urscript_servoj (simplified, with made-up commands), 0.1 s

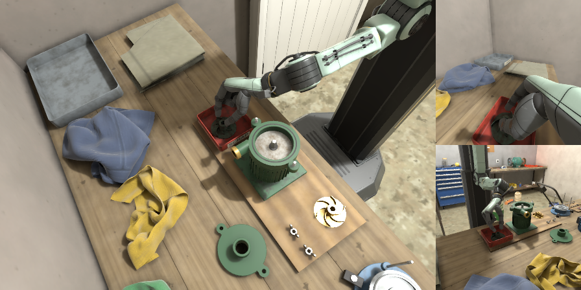R joints -5 -10 109 -40 -66 102, 551 -74 77, 56 7 -83, 18 -98 4, 11, tips 20 35 148, 21 76 150, 8 54 75, -14 52 68. Torso joints 771. Camera 740 350 756, -16 -45 -88, -87 48 -8
servoj([-0.0905, -0.1817, 1.9004, -0.6926, -1.1576, 1.7776])
rq_move(230)
set_thumb([0.020, 0.035, 0.148])
set_index([0.021, 0.076, 0.150])
set_middle([0.008, 0.054, 0.075])
set_ring([-0.014, 0.052, 0.068])
set_torso([0.771])

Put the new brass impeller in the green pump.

servoj([-0.0968, -0.1790, 2.0263, -0.6481, -1.2434, 1.6708])
rq_move(201)
set_thumb([0.020, 0.025, 0.149])
set_index([0.019, 0.087, 0.150])
set_middle([0.008, 0.054, 0.083])
set_ring([-0.014, 0.049, 0.075])
